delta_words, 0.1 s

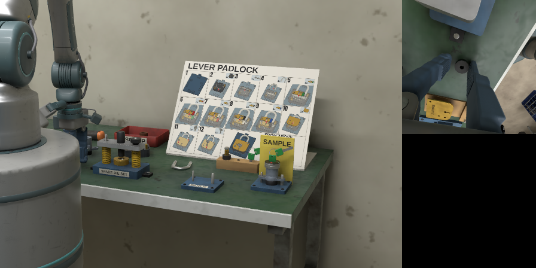R -346 500 1611, 0 100 0, -34 0 -94, 37. Base. Camera 518, 0 25 97, 100 -1 0

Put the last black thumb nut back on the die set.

R right 1 down 5 away 1 tipaway 0 B500500500
